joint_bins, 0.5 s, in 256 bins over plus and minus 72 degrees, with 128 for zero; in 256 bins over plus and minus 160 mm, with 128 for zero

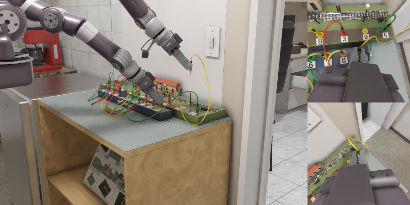R joints 6 32 29 77 -81 18 101, 634 -321 224, 56 -37 -74, -55 -83 0, 10. L joints -42 65 39 24 -53 21 71, 596 -202 74, 64 -18 -75, -28 -96 -1, 10. Torso joints 824. Base. Camera -167 -1174 408, 58 77 -27, 80 -61 -1

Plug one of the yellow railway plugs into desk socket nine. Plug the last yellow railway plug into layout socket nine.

128 128 128 128 128 128 128 0 128 130 127 127 128 128 128 0 128 128 128 128
